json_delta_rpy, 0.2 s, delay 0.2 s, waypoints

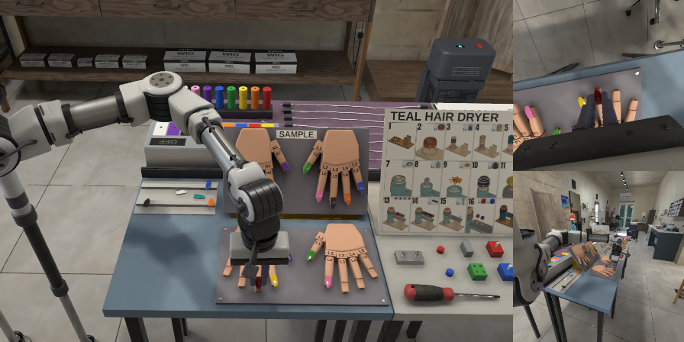R 787 -94 906, 0 1 -100, -99 -12 0, 12. Base. Camera 823 -661 1665, -6 77 -64, 100 9 2

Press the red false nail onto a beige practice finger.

{"arm": {"position": {"x": 0.6, "y": 0.1, "z": -5.1}, "rotation": {"roll": -0.1, "pitch": -0.2, "yaw": 0.1}, "grip": 0.00}, "base": {"forward": 0.4, "left": 0.4, "turn_left": 0.0}}
